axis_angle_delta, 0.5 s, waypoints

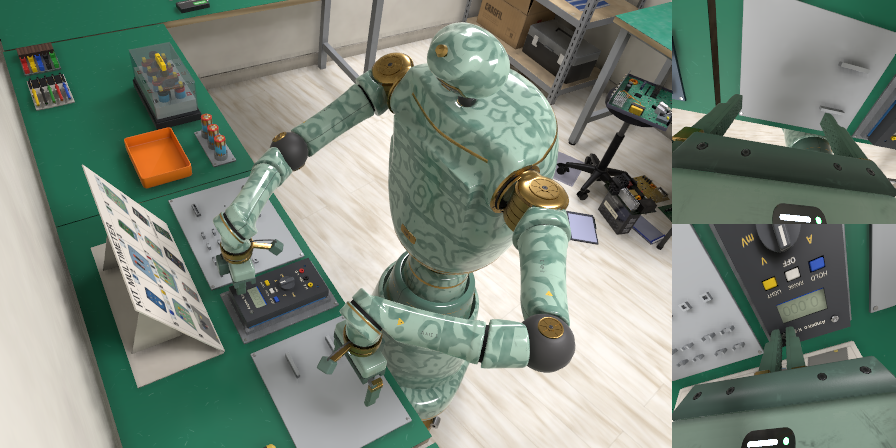R 587 -61 863, 0 0 -100, 17 99 0, 8. L 497 279 927, 0 0 -100, -4 -100 0, 110. Base. Camera 881 688 1953, -40 -55 -73, -85 52 8

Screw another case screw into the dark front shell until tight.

right position: 0.0 -0.1 -0.1; rotation: 0.00 0.00 -1.00 60.1; gripper: 0.0
left position: 0.0 0.0 0.0; rotation: -0.63 -0.75 -0.20 0.1
base: 0.0 0.0 0.0
